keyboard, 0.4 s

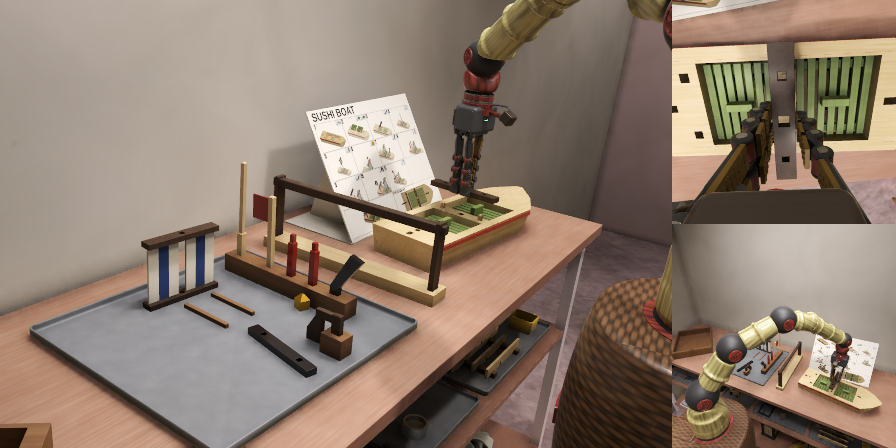R 323 431 1456, 0 100 -1, 68 1 74, 25. Camera 562, 3 35 94, 100 -8 0

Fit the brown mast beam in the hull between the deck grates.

> d1 f19 w1 x25
